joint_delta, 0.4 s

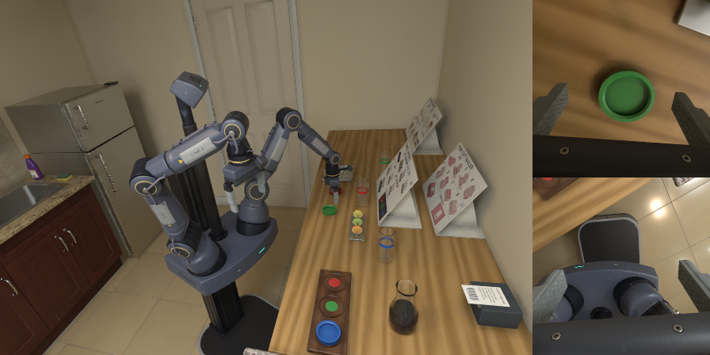R joints -29 13 13 66 -19 114 35, 360 -115 504, 0 0 -100, 0 -100 0, 110. L joints 44 19 -21 104 -1 38 -25, 249 564 90, 4 2 -100, 61 -79 1, 102. Torso joints 568. Base. Camera 952 -629 991, -62 62 -48, 75 64 -13

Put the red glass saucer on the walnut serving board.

R500500500500500500500500 L636583507326569591391500
